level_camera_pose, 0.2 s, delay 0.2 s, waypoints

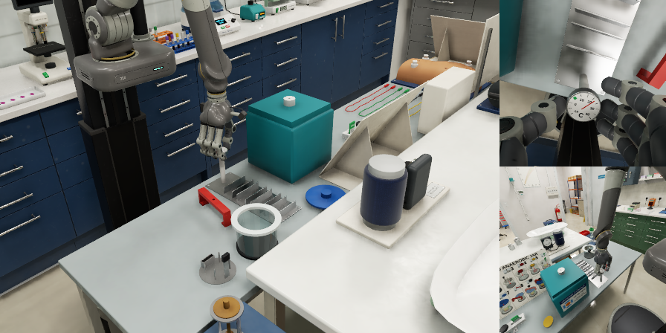R -127 735 1342, -1 100 -1, -52 -1 -85, 42, tips 0 -33 176, 30 31 178, 0 32 179, -30 31 178. Camera 868, -2 52 86, 100 4 0
R468684585499600499448499415042t500500500i500500500m500500500r500500500

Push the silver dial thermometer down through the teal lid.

R468684586499600499447499415023t500529489i500485497m500481495r500484496
